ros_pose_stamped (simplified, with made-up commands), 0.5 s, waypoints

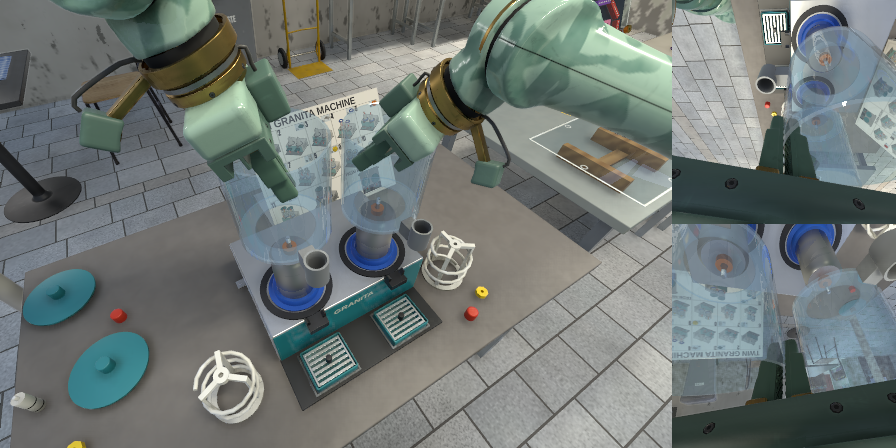R 495 -40 399, 33 55 -77, -86 51 0, 5. L 400 54 436, 9 -33 -94, 97 26 0, 4. Base. Head 0 49. Camera 153 -1 656, 66 0 -75, 0 -100 0
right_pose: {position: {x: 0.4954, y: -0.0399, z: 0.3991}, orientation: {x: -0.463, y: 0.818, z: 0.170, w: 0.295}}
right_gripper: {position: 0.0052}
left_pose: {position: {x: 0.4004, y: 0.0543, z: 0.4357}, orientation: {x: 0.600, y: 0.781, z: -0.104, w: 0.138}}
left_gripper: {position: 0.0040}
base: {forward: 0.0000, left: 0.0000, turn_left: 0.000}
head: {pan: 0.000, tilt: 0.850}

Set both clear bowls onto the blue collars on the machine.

right_pose: {position: {x: 0.4952, y: -0.0395, z: 0.3998}, orientation: {x: -0.464, y: 0.818, z: 0.168, w: 0.296}}
right_gripper: {position: 0.0002}
left_pose: {position: {x: 0.3990, y: 0.0549, z: 0.3978}, orientation: {x: 0.599, y: 0.782, z: -0.106, w: 0.140}}
left_gripper: {position: 0.0001}
base: {forward: 0.0000, left: -0.0001, turn_left: 0.000}
head: {pan: -0.001, tilt: 0.850}
